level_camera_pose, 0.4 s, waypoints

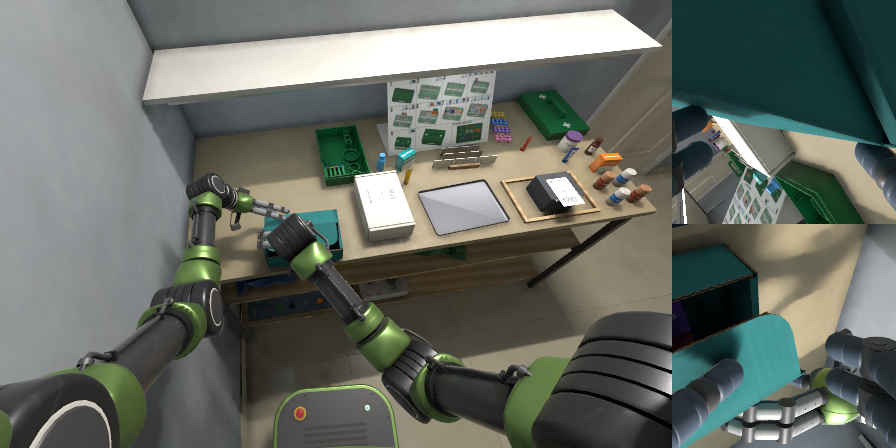R -161 728 411, -59 71 38, -80 -54 -24, 47, tips 0 -33 145, 12 32 147, -12 32 147. L -181 804 553, 82 57 6, -51 68 52, 84, tips 0 51 146, 12 -51 146, -12 -50 147. Base. Head -4 57. Camera 1708, 0 84 54, 100 0 0
R460682353441571538420446476047t500500500i500500500m500500500 L455701388582557506449568552084t500500500i500500500m500500500 B500500500 E500500

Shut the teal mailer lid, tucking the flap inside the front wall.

R459692356441571539420446476048t500499500m500501500 L455703388582557505449568553084i500503501 E497500
